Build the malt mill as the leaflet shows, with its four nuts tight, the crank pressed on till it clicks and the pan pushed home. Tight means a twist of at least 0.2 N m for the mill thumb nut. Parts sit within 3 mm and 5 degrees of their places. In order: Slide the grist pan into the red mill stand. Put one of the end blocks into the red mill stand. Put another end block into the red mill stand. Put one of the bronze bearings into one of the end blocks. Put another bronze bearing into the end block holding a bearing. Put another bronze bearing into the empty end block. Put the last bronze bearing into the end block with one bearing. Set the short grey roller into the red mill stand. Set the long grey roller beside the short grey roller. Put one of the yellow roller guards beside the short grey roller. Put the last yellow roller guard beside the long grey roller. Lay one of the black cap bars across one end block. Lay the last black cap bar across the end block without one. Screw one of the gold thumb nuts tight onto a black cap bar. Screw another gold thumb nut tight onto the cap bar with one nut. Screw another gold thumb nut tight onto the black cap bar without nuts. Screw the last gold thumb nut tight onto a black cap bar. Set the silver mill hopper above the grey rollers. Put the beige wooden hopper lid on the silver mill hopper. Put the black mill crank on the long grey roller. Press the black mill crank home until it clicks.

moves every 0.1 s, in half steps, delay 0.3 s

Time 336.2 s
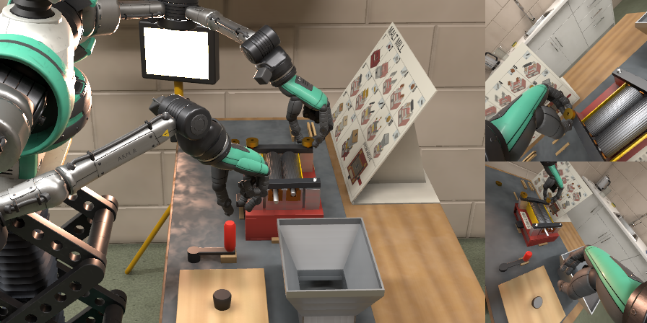C529 R497666513500600500580500561018t515531624i523563625m506564625r490540566l479539560e411631448 L534680598500600499402501518015t511468623i524436625m506439624r490457556l478458551e461634675

hold
L498498496500516500500t500478492i498515495
L498498494500532500500
L498498494500540498500
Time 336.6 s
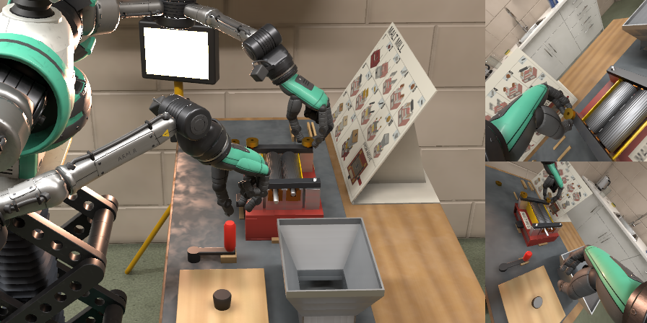C529 R497666513500600500580500560018t515531624i523563625m506564625r490540566l479539560e411631448 L534679598500600498403501526015t512468623i524436625m506440624r490457556l478458551e460634676

L498498496500538498500
L500498496498524500500
hold
Lt505481493i498516494
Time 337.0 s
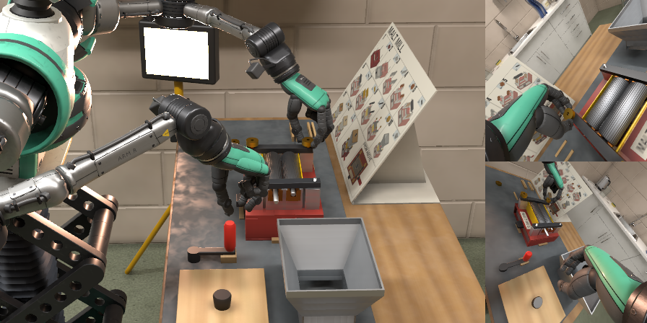C529 R497666513500600500580500560018t515531624i523563625m506564625r490540566l479539560e411631448 L534680598501600499409501541016t513468623i524436625m505439624r490457556l478458551e459634677

L496496494500502500500t507483494i498515495m501503499
hold
Lt507484495i497514495m500502499
Lt505488497i497510497
